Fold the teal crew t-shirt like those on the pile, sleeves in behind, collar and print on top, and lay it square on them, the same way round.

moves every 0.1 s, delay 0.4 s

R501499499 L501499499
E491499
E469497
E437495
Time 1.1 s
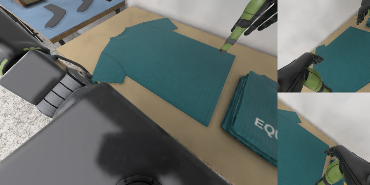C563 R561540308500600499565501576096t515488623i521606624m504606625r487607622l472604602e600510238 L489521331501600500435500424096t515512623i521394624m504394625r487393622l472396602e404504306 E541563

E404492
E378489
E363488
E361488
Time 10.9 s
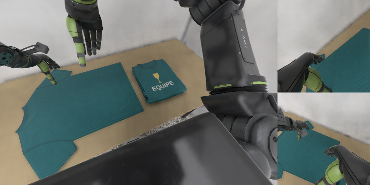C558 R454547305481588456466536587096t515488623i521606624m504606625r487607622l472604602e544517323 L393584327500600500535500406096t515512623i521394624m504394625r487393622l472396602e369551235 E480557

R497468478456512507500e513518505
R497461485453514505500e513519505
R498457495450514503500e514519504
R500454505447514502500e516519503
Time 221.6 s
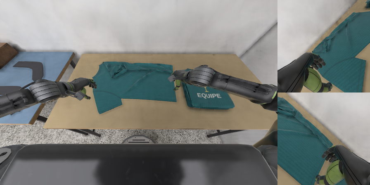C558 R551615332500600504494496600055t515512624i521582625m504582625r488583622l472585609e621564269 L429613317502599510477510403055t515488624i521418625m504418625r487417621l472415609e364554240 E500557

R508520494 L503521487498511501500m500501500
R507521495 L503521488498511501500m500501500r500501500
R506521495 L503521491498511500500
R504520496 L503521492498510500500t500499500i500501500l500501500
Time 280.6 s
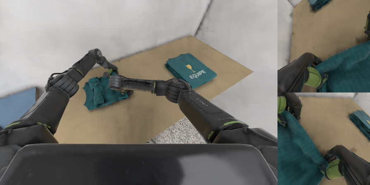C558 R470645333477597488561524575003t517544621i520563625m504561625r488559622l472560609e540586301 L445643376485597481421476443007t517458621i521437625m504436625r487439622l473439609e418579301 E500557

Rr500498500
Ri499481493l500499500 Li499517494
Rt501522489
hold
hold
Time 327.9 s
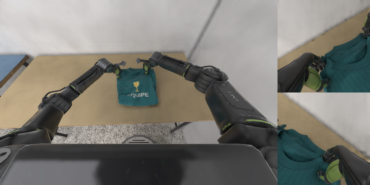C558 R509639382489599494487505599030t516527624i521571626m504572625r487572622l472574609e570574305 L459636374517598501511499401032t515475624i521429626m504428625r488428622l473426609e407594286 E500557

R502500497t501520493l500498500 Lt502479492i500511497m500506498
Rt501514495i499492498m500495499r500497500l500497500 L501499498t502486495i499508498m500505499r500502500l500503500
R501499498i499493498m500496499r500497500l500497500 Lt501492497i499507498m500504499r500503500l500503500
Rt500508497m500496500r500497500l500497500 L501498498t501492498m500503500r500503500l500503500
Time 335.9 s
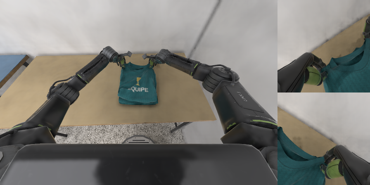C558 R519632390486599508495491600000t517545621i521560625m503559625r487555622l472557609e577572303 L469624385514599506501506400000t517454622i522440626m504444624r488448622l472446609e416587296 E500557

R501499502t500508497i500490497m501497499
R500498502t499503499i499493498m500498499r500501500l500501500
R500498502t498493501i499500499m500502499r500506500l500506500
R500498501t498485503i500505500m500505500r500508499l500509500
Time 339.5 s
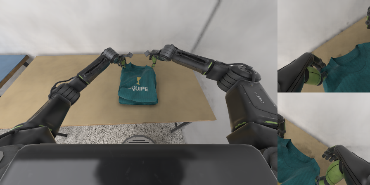C558 R520616383485598516491483598060t515509624i521584626m504584625r487585622l472586609e588566300 L470625386514599507501507400000t517454622i522440626m504444624r488448622l472446609e416588296 E500557

L499498498
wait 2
L500499499
R500499498
R499498493501500500500
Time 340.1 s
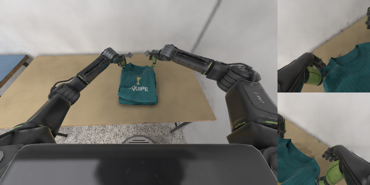C558 R520616383484598516491483598060t515509624i521584626m504584625r487585622l472586609e588566300 L470625385514599507501507400000t517454622i522440626m504444624r488448622l472446609e416588296 E500557

R499496487502500500500
R500496484502499500500
R500496484502499500500
R498495482502499500500e509499495
R498495481502499501500e509499495
R498495480503499501500e509501494
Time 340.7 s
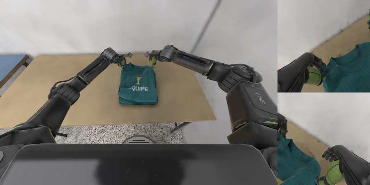C558 R519616381484597517491481598060t515509624i521584626m504584625r487585622l472586609e590567299 L470625385514599507501507400000t517454622i522440626m504444624r488448622l472446609e416588295 E500557

R498496479503499500500
R497496478503499500500
R496496477503499500500
R496497477503499500500
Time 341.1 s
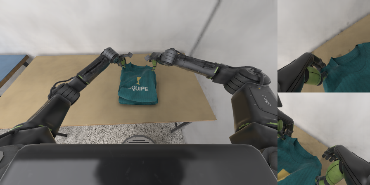C558 R519614374484597520489478597060t515509624i521584626m504584625r487585622l472586609e594566297 L470624385514599507501507400000t517454622i522440626m504444624r488448622l472446609e416587296 E500557

R496497477503498500500
R495498476503498500500
R495499476503499500500
R492500475503499500500e502504497
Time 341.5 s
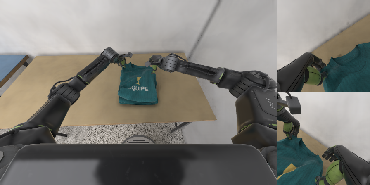C558 R518612365483595525488473596060t515509624i521584626m504584625r487585622l472586609e598568293 L470624386514599507501507400000t517454622i522440626m504444624r488448622l472446609e416587296 E500557

R490499475503498500500
R487500475502498500500
R485501476502499500500
R482500476503499500500
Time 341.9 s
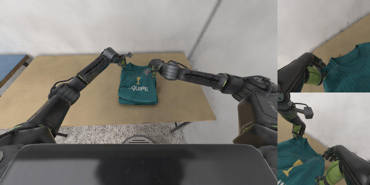C558 R516611355482594529486468594060t515509624i521584626m504584625r487585622l472586609e601571290 L470624386514599507501507400000t517454622i522440626m504444624r488448622l472446609e416587296 E500557

R480500476503499499500
R479500477503498499500e484508508
R478500478503498500500e481507509
R478500480502499500500
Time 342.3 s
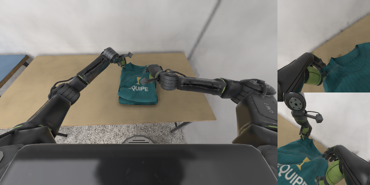C558 R511612344481593532484465592060t515509624i521584626m504584625r487585622l472586609e600574290 L470624386514599507501507400000t517454622i522440626m504444624r488448622l472446609e416587296 E500557

R478501481502499500500
R480501483503499499500
R480501484503499499500
R481502486502499500500
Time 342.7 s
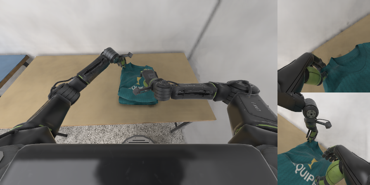C558 R502612335481591537482460590060t515509624i521584626m504584625r487585622l472586609e593578293 L470625386514599507501507400000t517454622i522440626m504444624r488448622l472446609e416588296 E500557

R481503488502499500500
R481505489502499500500e480507504
R481505489502499500500e480506504
R481505490503499500500e480508502
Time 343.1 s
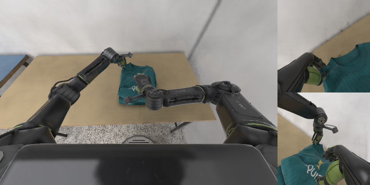C558 R493613328481590540481457588060t515509624i521584626m504584625r487585622l472586609e584583296 L470625386514599507501507400000t517454622i522440626m504444624r488448622l472446609e416588296 E500557

R483506491e481509501
R484506492502499501500e483507501
R484506494
R485505494502500500500
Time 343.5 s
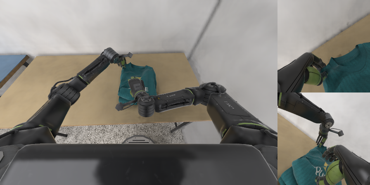C558 R485615323480589542480454587060t515509624i521584626m504584625r487585622l472586609e575587298 L470625386514599507501507400000t517454622i522440626m504445624r488448622l472446609e416588296 E500557

R486504494
R487504495501499500500
R489504497501499500500
R494502498
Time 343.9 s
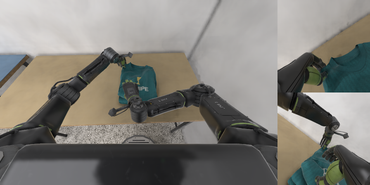C558 R477617320479587544479452585060t515509624i521584626m504584625r487585622l472586609e567591298 L470624386514599507501507400000t517454622i522440626m504445624r488448622l472446609e417587296 E500557

hold
hold
hold
hold
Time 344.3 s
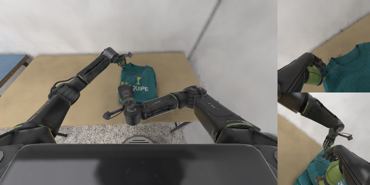C558 R471620318479586546478450584060t515509624i521584626m504584625r487585622l472586609e561593297 L470624386514599507501507400000t517454622i522440626m504445624r488448622l472446609e417587296 E500557

hold
R501499499
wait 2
R500502501t500501500
R499505503499501500500r501499500
R498507504t500506500i500498500m500498500
R498508505499502499500t500501500l500499500
R498509505498502499500t500505500r500499500e495500500
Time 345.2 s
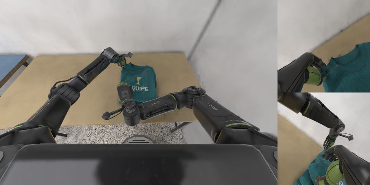C558 R471620318479586546478450584060t515509624i521584626m504584625r487585622l472586609e560593297 L470624386514599507501507400000t517454622i522440626m504445624r488448622l472446609e417587296 E500557

R497510505498502499500t500501500i500500499r500498500l500498500e496500500
R497511505498502499500t500499500i500499500m500499500e496501499
R498511505t500499500r500498500l500498500
R498510505499502500500i500499500m500499500
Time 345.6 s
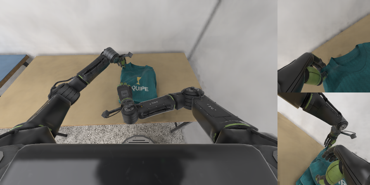C558 R470624321481587545480452585055t515512624i521582626m504583625r488584622l472586610e559594297 L470624386514599507501507400000t517454622i522440626m504445624r488448622l472446609e417587296 E500557

R498511505498502499500m500499500
R498510504498501499500
R499510503499501499500t500501500i500499500r500496500l500497500
R500509503499501499500t500501500r499500500l500500499
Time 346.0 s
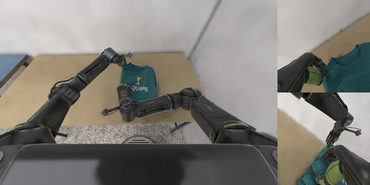C558 R468630323484589543481455587054t515513624i521582626m504582625r488582622l472583610e557595296 L470625386514599507501507400000t517454622i522440626m504445624r488448622l472446609e417588296 E500557

R500508503499501500500t500500499r500501500l500501500
R500507502499501500500t500499500r500502500l500502500
R500507501499501499500
R500507501e497499501
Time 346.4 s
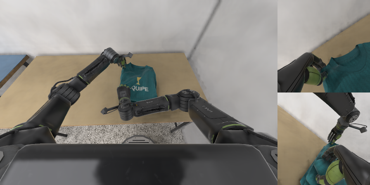C558 R467635325486590541482457589053t515513624i521581625m504581625r488579622l472581610e555597295 L470625386514599507501507400000t517454622i522440626m504445624r488448622l472446609e417588296 E500557

R501507501
hold
R502505500t500495501
Rt499494501
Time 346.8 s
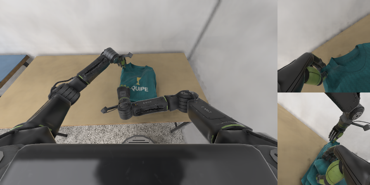C558 R467637327487591539483459590050t515515624i521580625m504581625r488581622l472583609e554598295 L470625386514599507501507400000t517454622i522440626m504445624r488448622l472446609e417588296 E500557

Rt499493501
Rt499492500
Rt499491500
Rt498490500
Rt498490500
Rt498489500
hold
Rt498488501
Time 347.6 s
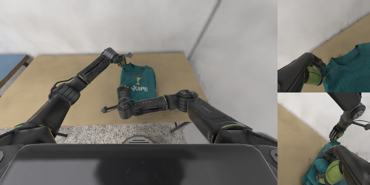C558 R467638327487591539483459590049t516517624i521580625m504581625r488581622l472583609e554597295 L470625386514599507501507400000t517454622i522440626m504445624r488448622l472446609e417588296 E500557

R502504499500500499500
Rt498488500
Rt498488500
R502505498t498488500
Rt498488500
hold
Rt499487500
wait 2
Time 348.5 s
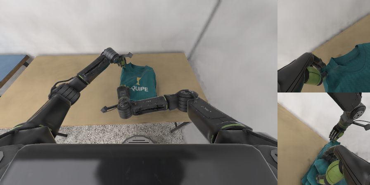C558 R467638327487591539484459590051t515514625i521580625m504581625r488581622l472583609e554597295 L470625386514599507501507400000t517454622i522440626m504445624r488448622l472446609e417588296 E500557

Rt499487499
hold
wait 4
Rt500489500
hold
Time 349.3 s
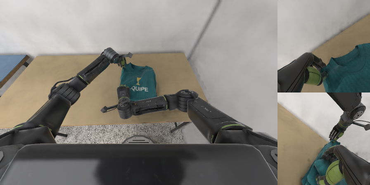C558 R467637327487591539483459590053t515512624i521580625m504581625r488581622l472583609e554597295 L470625386514599507501507400000t517454622i522440626m504445624r488448622l472446609e417588296 E500557

Rt500490500
hold
Rt500491500
hold
Rt500492501
hold
hold
Rt500492500
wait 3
Rt499492500
hold
Rt499497500i500499500r500495500l500495500
R502503499502501500500t500504500i500497500m500498500r500494500l500494500
R502501499503501500500t500510499i500494499m500497499
R502501500503500500500t501516498i500491499m500495499r500497500l500497500
R502501500503500500500t500514498i500492499m500495499r500497500l500497500
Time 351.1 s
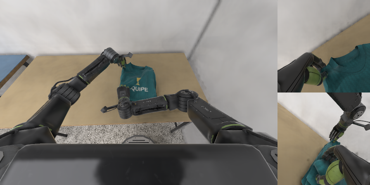C558 R466637327487591539483460590052t515513624i521580625m504581625r488581622l472583609e554597295 L470625386514599507501507400000t517454622i522440626m504445624r488448622l472446609e417588296 E500557

R501500498503500500500t501515497i500491499m500493499r500495500l500495500
R501500497503500500500i500492499m500493500r500494500l500494500
Rt500505499m500494500r500494500l500494500
R501500498502500501500t500500501m500495500r500494500l500495500
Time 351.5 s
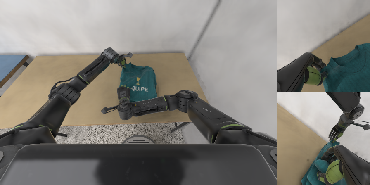C558 R467638327487590541484457589034t516525623i521573625m504577625r488575622l472576609e554598295 L470625386514599507501507400000t517454622i522440626m504445624r488448622l472446609e417588296 E500557

R501500499502500501500t499497502i500500501r500495500l500496500
R501500499502500500500i500500501m500497500r500496500l500497500
R501500498502500500500m500497500r500496500l500497500
R501501498502500501500t500501500i500498500m500497500l501497500
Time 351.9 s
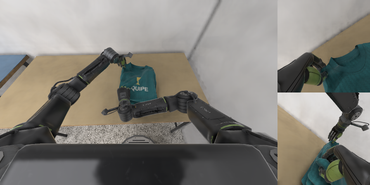C558 R467638327487589544484454587016t516536621i521564624m504570624r488568622l472569609e554598294 L470625386514599507501507400000t517454622i522440626m504445624r488448622l472446609e417588296 E500557

R501501498502500501500t500503500i500497500m500496500r500497500l501497500
R501501498503500500500t500505498i500495499m500496499
R501501498503500500500t501511496i500492498m500494498r500497499l500498500
R501501499502500501500t501511496i499492498m500494498r500497499l500498500
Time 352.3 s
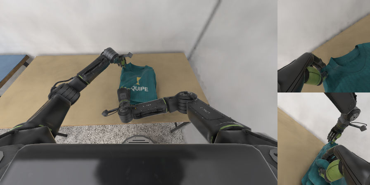C558 R467638326486587547484451586016t516534623i521564625m504567625r488563622l472565609e554599294 L470625386514599507501507400000t517454622i522440626m504445624r488448622l472446609e417588296 E500557

R501501498502500501500t501510497
R501501498502500500500m500495499
R501501498502500500500t501510497i500493498r500498500l500499500
R501501498502500501500m501494499r500497500l500498500
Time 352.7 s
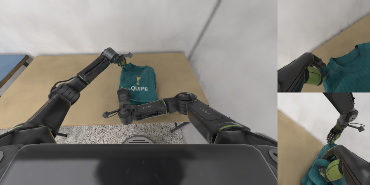C558 R467638326486585550485448584008t516539621i521560624m504564624r488561622l473562609e554600293 L470625386514599507501507400000t517454622i522440626m504445624r488448622l472446609e417588296 E500557

R502501498502500501500i500492498
R502501498502500500500t501510496r500496499
R501502498502500500500t501511496i500491497m500494498l500499500
R501502498502500500500l500499500
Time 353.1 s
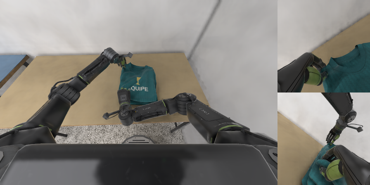C558 R467639326485583553485445582007t515540622i521560625m504564625r487560622l473561609e554600293 L470625386514599507501507400000t517454622i522440626m504445624r488448622l472446609e417588296 E500557

Rm500494498
Ri499491497l500499500
hold
Rt501512496m500494498
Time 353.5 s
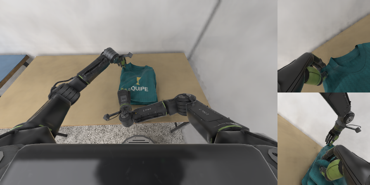C558 R467639326485581556485442580006t516540622i521559625m504563625r487559622l473559609e554601292 L470625386514599507501507400000t517454622i522440626m504445624r488448622l472446609e417588296 E500557

Rr501497500
Rm500493498
Rr500496499l500499500
R501500498500500501500i499490497r500496499 L501499499
R501499498501500501500 L501500499
R501498498501501500500 L501500500
R501497497501501500500t502513495e497498502 L500500500
R501497496502501501500 L500500500
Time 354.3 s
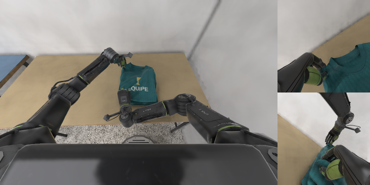C558 R467639326484581557485441579006t516540622i521559625m504562625r487558623l472557609e554601292 L470625386514599507501507400000t517454622i522440626m504445624r488448622l472446609e417588296 E500557

R501496496502501501500i500490496m501494498l500499500
R501497495502501500500 L501501499
R501498495502500500500r500498499 L501501500
R501499495502500500500m500494498 L501501500
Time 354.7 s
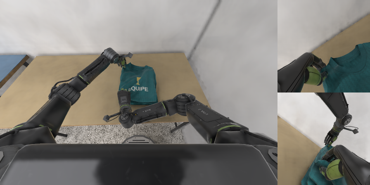C558 R467638325485579559486439578005t515540622i520559625m504561625r487557622l472557609e553601292 L470625386514599507501507400000t517454622i522440626m504445624r488448622l472446609e417588296 E500557

R501498495502501501500 L501500500
R500498494502501501500 L501500500
R501499494502501500500 L501500500
R501499494502501500500r501498500 L501500500
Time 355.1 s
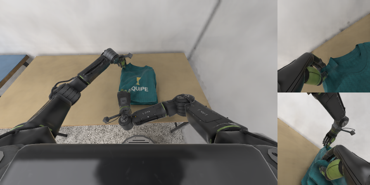C558 R467637324485577561487437576004t516540622i521559625m505560625r487556622l472556609e553602292 L469626387514599507501507400000t517454622i522440626m504445624r488448622l472446609e417588296 E500557

R501499494 L500500500
R501500495501500500500 L500500499
R501500495r500498499e501505496 L501500499
R501499497501500500500
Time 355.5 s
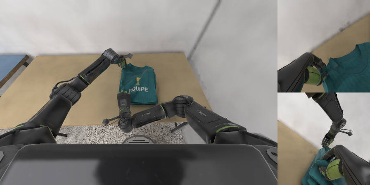C558 R468637322485575564489434575004t516540622i521559625m504560625r487556622l472556609e552603291 L470627387514599507501507400000t517454622i522440626m504445624r488448622l472446609e418588296 E500557

hold
hold
hold
hold
